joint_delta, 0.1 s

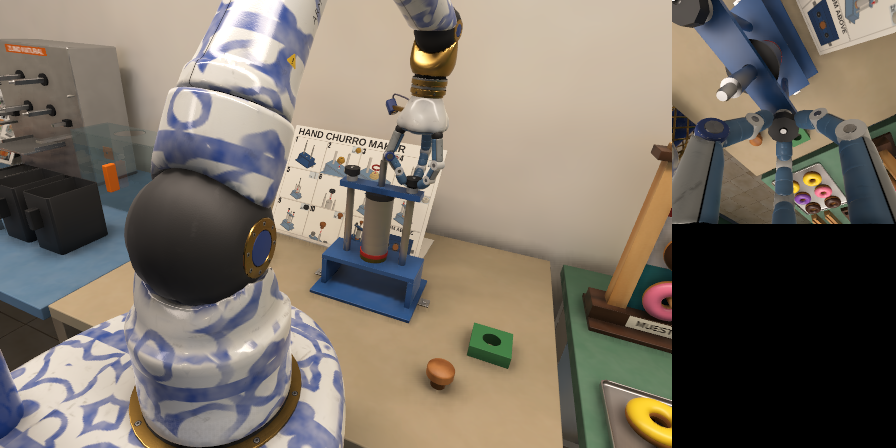R joints -2 30 -14 88 8 64 51, 556 -64 268, -1 1 -100, 44 -90 -1, 25, tips 0 -21 146, 17 11 146, -18 11 146. Torso joints 579. Base. Camera -162 -204 511, 83 34 -44, 40 -91 5

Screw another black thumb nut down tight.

R455504437504537500773485t500509496i488494494m512490493 B500500500
